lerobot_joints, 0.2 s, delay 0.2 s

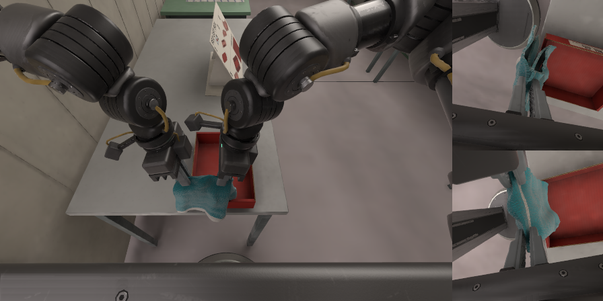R joints 106 8 -92 128 -64 12 125, 326 9 1040, -14 24 -96, 99 0 -14, 8. L joints 105 25 -90 140 -68 15 120, 325 93 1042, -14 -22 -97, 99 0 -14, 8. Torso joints 755. Base. Head 0 55. Camera 122 0 1440, 57 0 -82, 0 -100 0
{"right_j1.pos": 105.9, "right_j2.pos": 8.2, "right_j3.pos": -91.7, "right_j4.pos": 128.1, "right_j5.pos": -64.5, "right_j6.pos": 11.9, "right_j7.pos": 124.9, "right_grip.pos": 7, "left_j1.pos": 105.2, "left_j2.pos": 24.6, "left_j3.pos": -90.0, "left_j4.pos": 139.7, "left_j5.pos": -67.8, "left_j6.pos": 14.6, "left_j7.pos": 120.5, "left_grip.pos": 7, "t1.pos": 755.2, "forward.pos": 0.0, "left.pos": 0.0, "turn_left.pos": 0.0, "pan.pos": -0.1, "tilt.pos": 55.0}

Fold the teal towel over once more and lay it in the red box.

{"right_j1.pos": 103.0, "right_j2.pos": 8.0, "right_j3.pos": -94.0, "right_j4.pos": 126.8, "right_j5.pos": -64.7, "right_j6.pos": 9.0, "right_j7.pos": 122.3, "right_grip.pos": 5, "left_j1.pos": 101.7, "left_j2.pos": 24.5, "left_j3.pos": -92.1, "left_j4.pos": 138.1, "left_j5.pos": -68.7, "left_j6.pos": 10.9, "left_j7.pos": 117.3, "left_grip.pos": 4, "t1.pos": 755.3, "forward.pos": -0.1, "left.pos": 0.0, "turn_left.pos": 0.0, "pan.pos": -0.1, "tilt.pos": 54.9}
